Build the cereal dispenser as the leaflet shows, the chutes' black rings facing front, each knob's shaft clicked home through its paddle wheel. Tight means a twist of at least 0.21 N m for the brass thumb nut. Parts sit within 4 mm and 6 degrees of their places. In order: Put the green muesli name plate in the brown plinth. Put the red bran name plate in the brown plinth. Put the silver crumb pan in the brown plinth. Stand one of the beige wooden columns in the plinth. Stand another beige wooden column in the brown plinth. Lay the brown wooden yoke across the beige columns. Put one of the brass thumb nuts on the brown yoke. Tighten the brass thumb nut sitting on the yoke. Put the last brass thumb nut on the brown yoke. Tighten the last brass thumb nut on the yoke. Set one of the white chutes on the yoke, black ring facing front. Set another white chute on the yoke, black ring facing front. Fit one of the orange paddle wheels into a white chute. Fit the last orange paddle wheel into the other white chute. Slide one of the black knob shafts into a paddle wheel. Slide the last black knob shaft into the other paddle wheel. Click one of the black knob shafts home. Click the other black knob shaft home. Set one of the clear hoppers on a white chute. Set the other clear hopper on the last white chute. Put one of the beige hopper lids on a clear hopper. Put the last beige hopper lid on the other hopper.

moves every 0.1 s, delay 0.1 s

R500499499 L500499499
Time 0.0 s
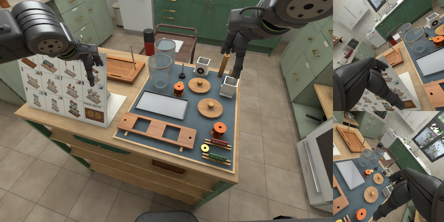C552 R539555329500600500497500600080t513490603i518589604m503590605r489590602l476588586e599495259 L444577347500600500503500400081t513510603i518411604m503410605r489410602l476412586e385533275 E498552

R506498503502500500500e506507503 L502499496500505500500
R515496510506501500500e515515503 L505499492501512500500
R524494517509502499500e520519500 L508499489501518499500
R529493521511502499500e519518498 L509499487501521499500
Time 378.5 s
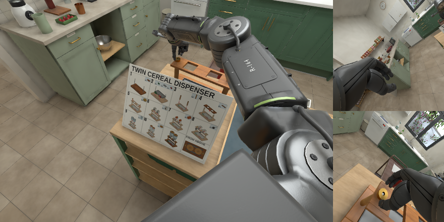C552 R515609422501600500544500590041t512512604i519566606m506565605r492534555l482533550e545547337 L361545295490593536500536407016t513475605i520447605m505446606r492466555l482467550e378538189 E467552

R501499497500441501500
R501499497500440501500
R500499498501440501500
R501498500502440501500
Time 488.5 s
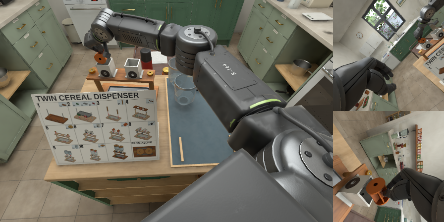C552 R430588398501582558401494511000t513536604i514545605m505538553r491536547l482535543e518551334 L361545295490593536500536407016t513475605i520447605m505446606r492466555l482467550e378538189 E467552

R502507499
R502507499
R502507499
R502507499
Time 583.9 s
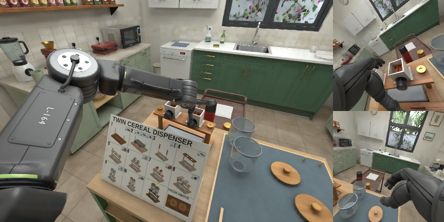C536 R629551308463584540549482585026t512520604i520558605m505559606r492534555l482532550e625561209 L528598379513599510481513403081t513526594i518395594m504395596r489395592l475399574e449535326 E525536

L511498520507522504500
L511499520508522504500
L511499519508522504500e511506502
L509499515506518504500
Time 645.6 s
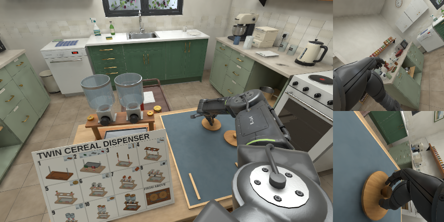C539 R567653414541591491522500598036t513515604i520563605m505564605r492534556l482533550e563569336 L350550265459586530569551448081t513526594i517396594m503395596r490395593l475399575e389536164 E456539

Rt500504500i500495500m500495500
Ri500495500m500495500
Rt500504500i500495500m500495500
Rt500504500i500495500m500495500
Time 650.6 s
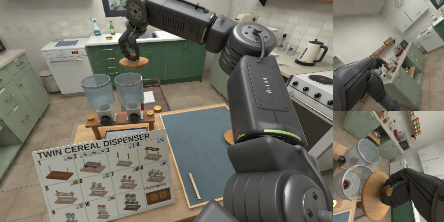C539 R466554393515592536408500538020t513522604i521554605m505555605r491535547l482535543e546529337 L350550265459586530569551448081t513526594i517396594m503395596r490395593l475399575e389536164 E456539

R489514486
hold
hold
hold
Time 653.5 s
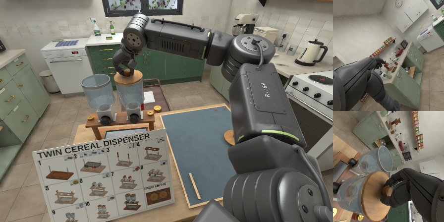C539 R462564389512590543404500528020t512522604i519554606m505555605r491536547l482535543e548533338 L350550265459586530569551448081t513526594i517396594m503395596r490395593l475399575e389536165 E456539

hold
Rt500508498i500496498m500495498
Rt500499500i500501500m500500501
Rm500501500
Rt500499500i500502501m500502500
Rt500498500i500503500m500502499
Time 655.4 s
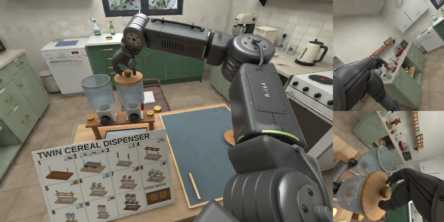C539 R462564389512590543404500527044t512511604i520567606m505568605r492534555l482533550e548533338 L350550265459586530569551448081t513526594i517396594m503395596r490395593l475399575e389536164 E456539

hold
R501498498
R500490495
R499480491
R498468490
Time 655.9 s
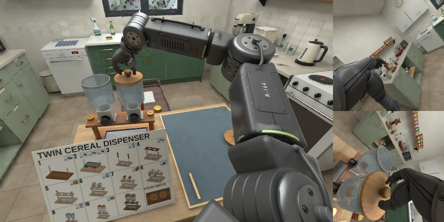C539 R462562388512590543404500528044t512511604i520567606m505568605r492534555l482533550e548532338 L350550265459586530569551448081t513526594i517396594m503395596r490395593l475399575e389536164 E456539

R499462491
R500469494
hold
hold
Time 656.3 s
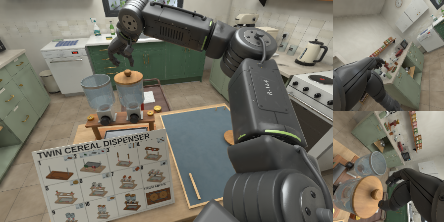C539 R461552386512590542404500527044t512511604i520567606m505568605r492534555l482533550e547529337 L350550265459586530569551448081t513526594i517396594m503395596r490395593l475399575e389536164 E456539

R501497499
hold
hold
B500500499
B499497493
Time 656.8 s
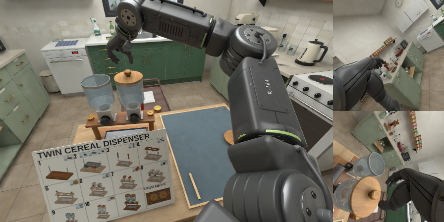C539 R461551386512590542404500527044t512511604i520567606m505568605r492534555l482533550e546529337 L350550265459586530569551448081t513526594i517396594m503395596r490395593l475399575e389536164 E456539

B498492480
B496486466
B494481453
B493477442
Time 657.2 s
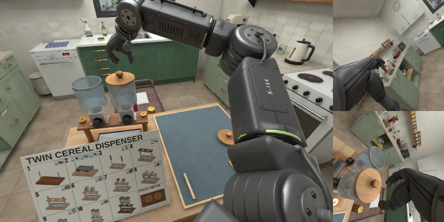C538 R462551386512590543404500528044t512511604i520567606m505568605r492534555l482533550e552529337 L350551266460586530569550448081t513526594i517396594m503395596r490395593l475399575e391536169 E456539

B492474434
B491473430
B490472429
B490473430
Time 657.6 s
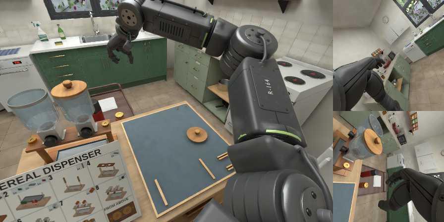C539 R461551386512590542404500528044t512511604i520567606m505568605r492534555l482533550e551529336 L350550265459586530569551448081t513526594i517396594m503395596r490395593l475399575e389536167 E456539

B491474434
B493477441
B494481451
B495486463
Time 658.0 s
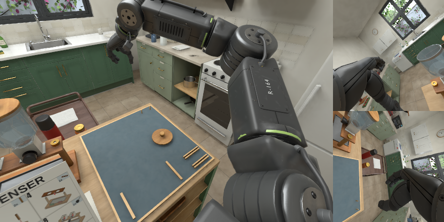C539 R461551386511590542404499527044t512511604i520567606m505568605r492534555l482533550e548529336 L350550265459586530569551448081t513526594i517396594m503395596r490395593l475399575e388536166 E456539

B497491476
hold
hold
hold
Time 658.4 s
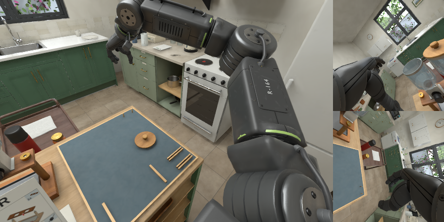C539 R460551386511590542404499527044t512511604i520567606m505568605r492534555l482533550e545529336 L350550265459586530569551448081t513526594i517396594m503395596r490395593l475399575e388536164 E456539

hold
hold
hold
hold
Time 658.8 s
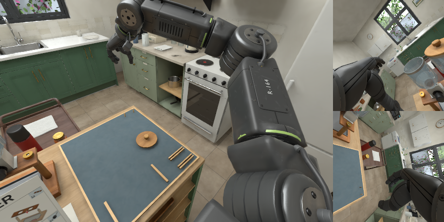C539 R461551386512590542404500528044t512511604i520567606m505568605r492534555l482533550e547529337 L350550265459586530569551448081t513526594i517396594m503395596r490395593l475399575e390536164 E456539

hold
hold
R504520500494501502500t501499500i500501500m500501500
R509542502488502504500
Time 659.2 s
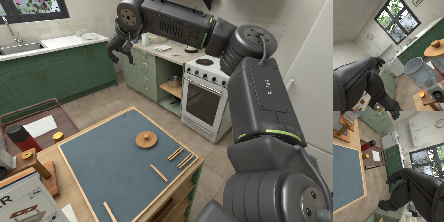C539 R461551386512590542404500528044t512511604i520567606m505568605r492534555l482533550e547529337 L350550265459586530569551448081t513526594i517396594m503395596r490395593l475399575e389536164 E456539

R513559504484504506500
R514566505482504507500
R515568504482504508500e515529504
R514569503481504508500e512526503
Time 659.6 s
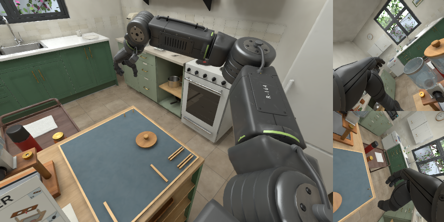C539 R464569387507596526405499531046t513510604i520568606m505569605r492534555l482533550e551539339 L350550265459586530569551448081t513526594i517396594m503395596r490395593l475399575e389536164 E456539

R514569503481504507500
R514569503481504507500
R514568504481504507500
R514569504481505507500
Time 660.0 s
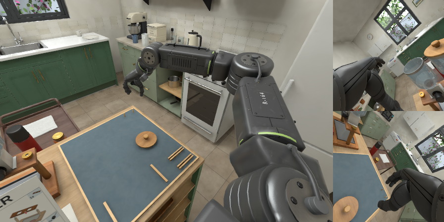C539 R468592387500600505406498535046t513510604i520568606m505569605r492534555l482533550e554547340 L350550265459586530569551448081t513526594i517396594m503395596r490395593l475399575e389536164 E456539

R514569504482505507500
R514569504482505508500
R514569504482504508500
R514569504482504508500e483538502
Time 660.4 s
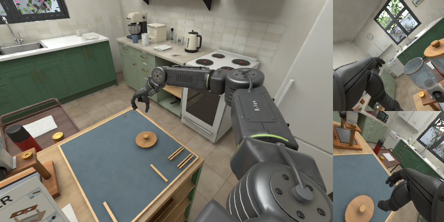C539 R472614388491598485409498540046t513510604i520568606m505569605r492534555l482533550e553558340 L350550265459586530569551448081t513526594i517396594m503395596r490395593l475399575e389536164 E456539

R514570504482504507500
R513566503483504507500
R510549501487504505500
hold
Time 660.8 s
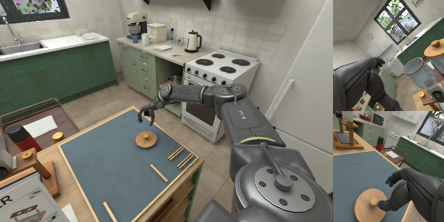C539 R475636389483592466410500544046t513510604i520568606m505569605r492534555l482533550e546571340 L350550265459586530569551448081t513526594i517396594m503395596r490395593l475399575e389536164 E456539

hold
hold
hold
hold
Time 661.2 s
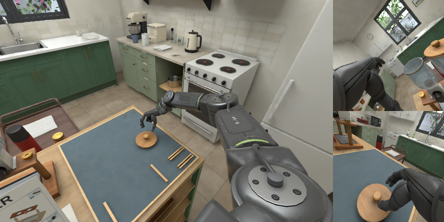C539 R476640389481591462411500546046t513510604i520568606m505569605r492534555l482533550e545573340 L350550265459586530569551448081t513526594i517396594m503395596r490395593l475399575e389536164 E456539

hold
hold
hold
R500499500
hold
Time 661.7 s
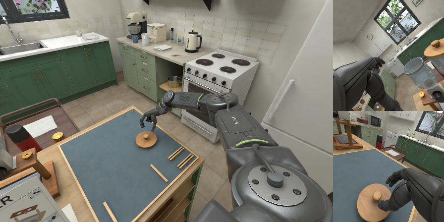C539 R476640389481591462411500546046t513510604i520568606m505569605r492534555l482533550e545573340 L350550265459586530569551448081t513526594i517396594m503395596r490395593l475399575e389536164 E456539

R500499499
hold
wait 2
R498510495
R496521491500499500500
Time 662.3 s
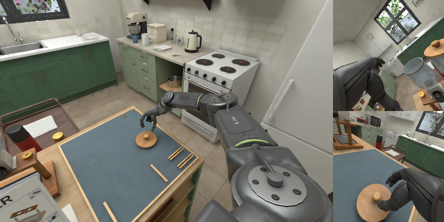C539 R476641389481591462411500546046t513510604i520568606m505569605r492534555l482533550e544574340 L350550265459586530569551448081t513526594i517396594m503395596r490395593l475399575e389536164 E456539

R495528488
R495528487
R496524489
R497518491
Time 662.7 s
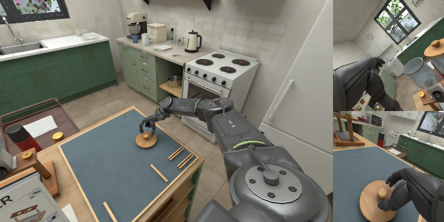C539 R474650386481591462411500545046t513510604i520568606m505569605r492534555l482533550e542579339 L350550265459586530569551448081t513526594i517396594m503395596r490395593l475399575e389536164 E456539

R498511494
hold
hold
hold
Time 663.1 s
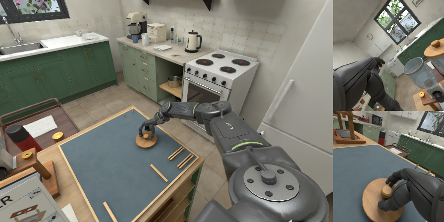C539 R474653384481591462411500545046t513510604i520568606m505569605r492534555l482533550e542580338 L350550265459586530569551448081t513526594i517396594m503395596r490395593l475399575e389536164 E456539

hold
Rt500503500i500497500m500497500
Rt500506500i500495500m500495500
Rm500495500
Rt500504500i500494500m500495500
Rt500504500i500494500m500495500
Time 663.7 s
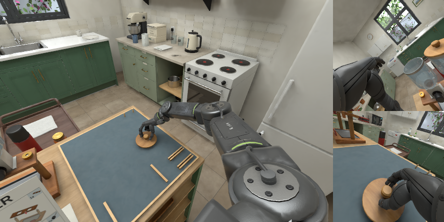C539 R474653384481591462411500545036t513515604i520564606m505564605r492534555l482533550e542580338 L350550265459586530569551448081t513526594i517396594m503395596r490395593l475399575e389536164 E456539

Ri500494500m500495500
Rt500504500i500493500m500495500
Rt500504500i500493500m500495500
Ri500493499m500495500
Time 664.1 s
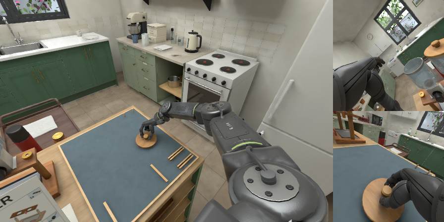C539 R474653384481591462411500545025t513519604i520556606m505557605r492534555l482533550e542580338 L350550265459586530569551448081t513526594i517396594m503395596r490395593l475399575e389536164 E456539

Rt499499500i500499499m500494500
Rt500505499i500496499m500498499
Rt501513497i499493498m500497498r500500498l500501499
Rt501518496i499491498m500495497l501500498
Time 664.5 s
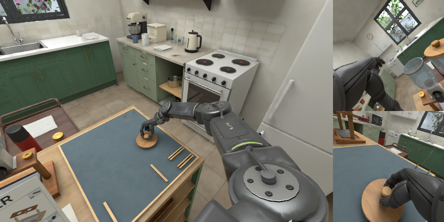C539 R474653384481591462411500545023t513518604i520553606m505554606r492534555l482533550e542580338 L350550265459586530569551448081t513526594i517396594m503395596r490395593l475399575e389536164 E456539

Rt501514497i499493498m500495498r500500498l501501498
Ri499492498r500500498l501501498
Rm500494498r500500498l501500498
Rr500500498l500500498
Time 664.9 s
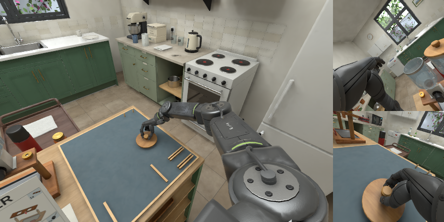C539 R474653384481591462411500545021t513520604i521553606m505555605r492534552l483534547e542580338 L350550265459586530569551448081t513526594i517396594m503395596r490395593l475399575e389536164 E456539

hold
Rr500500498l500500498
hold
hold
R501485500501501500500t502513497r500501498l500501499
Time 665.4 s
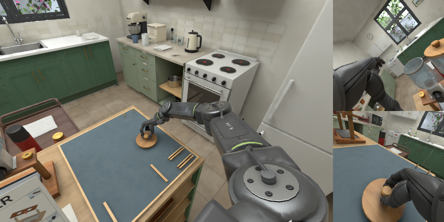C539 R474653384481591462411500545021t513520604i521553606m505555605r492534550l482533544e542580338 L350550265459586530569551448081t513526594i517396594m503395596r490395593l475399575e389536164 E456539

R500469502501503500500
R499452507500508500500
R497440513500514501500
R496433518500518501500t502515496i498491497m500494497r500501499l500501499
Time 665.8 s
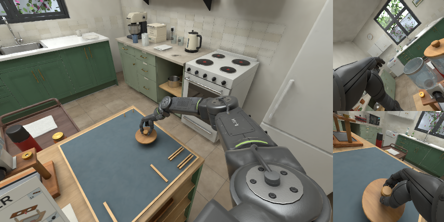C539 R473641387479591464414500551021t513520604i521553606m505554605r492535548l482534543e547573339 L350550265459586530569551448081t513526594i517396594m503395596r490395593l475399575e389536164 E456539

R495431521500521501500t502517496i498490497m500493497
R495430522500522500500t503519495m500492497e509462504
R495430522500522500500e507462502
R495429522500522501500e504464501
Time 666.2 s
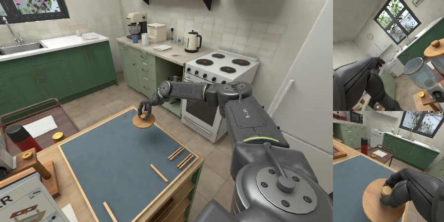C539 R471619394471591470428500570020t513521604i521553606m506554605r492536547l482535543e552561340 L350550265459586530569551448081t513526594i517396594m503395596r490395593l475399575e389536164 E456539

R495429522500522501500i497489497e499467501
R495429522500522501500e496467500
R495430522500523500500e491467500
R495430522500523500500e487468500
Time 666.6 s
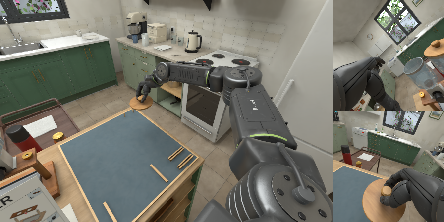C539 R469597402464591478447500585020t514520605i520553606m506554605r492536547l482535543e552550340 L350550265459586530569551448081t513526594i517396594m503395596r490395593l475399575e389536164 E456539

R495430522500523500500e483468499
R495430522500522500500e478467498
R495430522500522500500
R494429521501522500500
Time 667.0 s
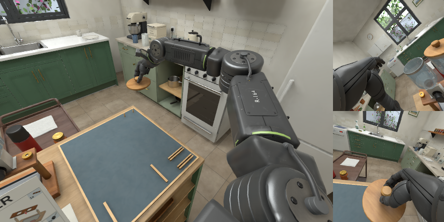C539 R467575410460591487470501595020t514520605i520553606m506554605r492536547l482535543e546540340 L350550265459586530569551448081t513526594i517396594m503395596r490395593l475399575e389536164 E456539

R494429521501522500500
R494430521501522500500
R494434520500521500500
R495452513500516500500
